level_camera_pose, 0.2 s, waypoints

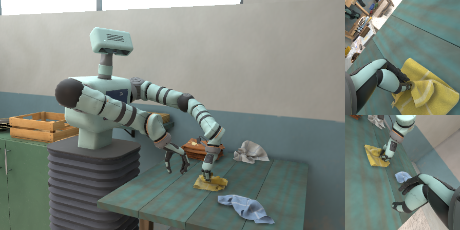R 23 390 1126, 0 100 0, 98 0 18, 31, tips 13 18 105, 18 61 105, 3 61 106. L 165 489 1314, 15 93 34, 38 -37 85, 0, tips 11 -28 105, 19 -40 105, 3 -41 105. Base. Camera 1324, 0 16 99, 100 -3 0
R506598532500600500598500518031t500500500i500500500m500500500 L541622578515593534538463585000t500500500i500500500m500500500 B500500500

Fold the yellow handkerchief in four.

R506598531500600500598500518030 Lt502487496i499506497m500504498
